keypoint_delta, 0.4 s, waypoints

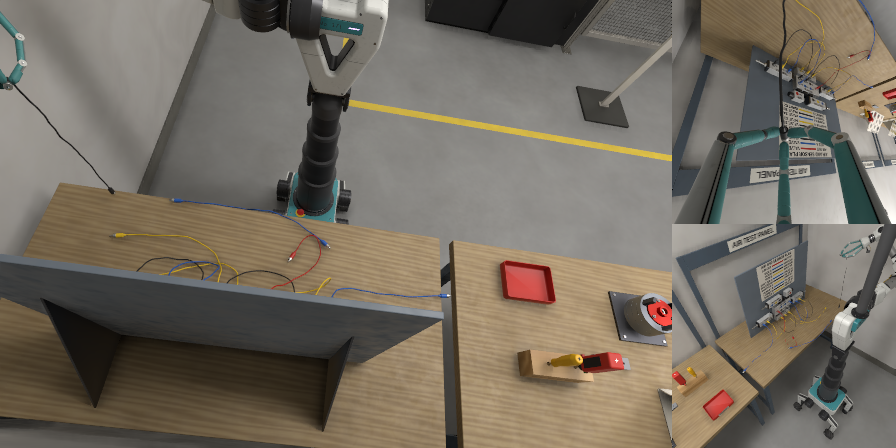R -544 586 551, 41 56 -72, 89 -42 19, 14, tips 0 -12 201, 9 7 198, -14 8 200. Base. Camera 1964, 12 89 44, 99 -13 0

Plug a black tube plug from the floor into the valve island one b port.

R499500501512495503487506497t500507498i494491497m500499500 B500500500
